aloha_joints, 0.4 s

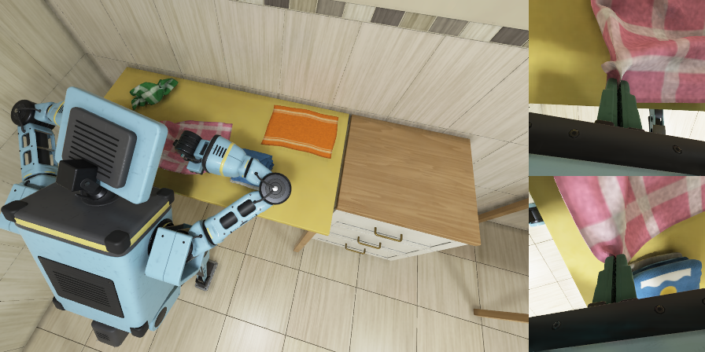R joints 142 49 -85 132 -76 95 -6, 396 -183 947, 14 -1 -99, 99 0 14, 2. L joints 139 38 -82 129 103 -96 82, 392 127 946, 13 0 -99, -18 -98 -3, 2. Torso joints 297. Base. Camera 35 -528 1787, 41 12 -90, 27 -96 -1
[2.433, 0.658, -1.426, 2.248, 1.796, -1.682, 1.430, 0.02, 2.487, 0.851, -1.480, 2.300, -1.334, 1.664, -0.103, 0.02, 0.297, 0.000, 0.000, 0.000]

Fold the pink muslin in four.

[2.408, 0.670, -1.434, 2.299, 1.800, -1.661, 1.494, 0.02, 2.468, 0.852, -1.487, 2.322, -1.331, 1.656, -0.084, 0.00, 0.297, 0.000, 0.000, 0.000]
